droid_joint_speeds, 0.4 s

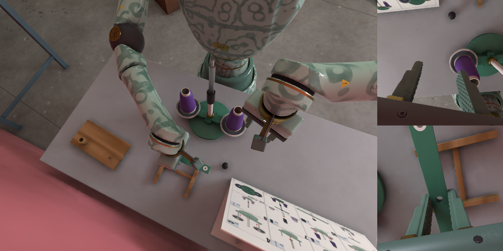R joints 75 -2 -76 52 95 -102 -6, 560 15 81, 0 3 -100, 100 0 0, 23. L joints 104 50 -95 117 125 -105 81, 444 207 244, 1 -1 -100, -33 -95 0, 51. Torso joints 289. Base. Camera 666 153 748, -31 -22 -93, -41 91 -8

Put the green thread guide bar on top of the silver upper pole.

[-0.20, -0.15, 0.43, -0.25, -0.36, -0.11, -0.17, 1.00, -0.03, -0.04, -0.08, -0.09, -0.05, 0.09, -0.10, 0.54, 0.051, 0.000, 0.000, 0.000]
